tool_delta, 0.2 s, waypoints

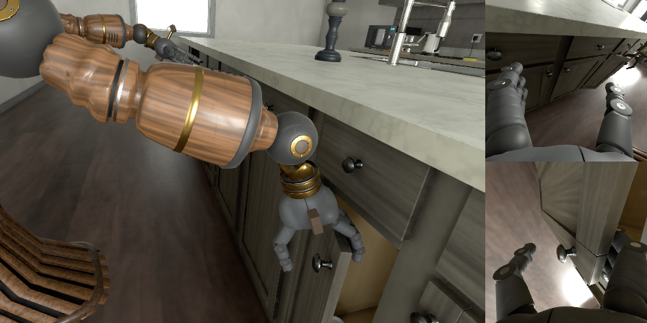R 164 350 400, 37 93 5, 93 -37 6, 100, tips 0 -60 145, 23 59 147, 0 58 147, -23 58 147. L -212 126 1212, 87 36 -33, -26 -24 -94, 126, tips 0 76 145, 23 -74 147, 0 -74 147, -23 -74 147. Camera 999, 3 41 91, 100 -8 0

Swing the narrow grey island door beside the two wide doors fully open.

R508472490498499511501t500500500i500499501m500500500r500500500 L500500500
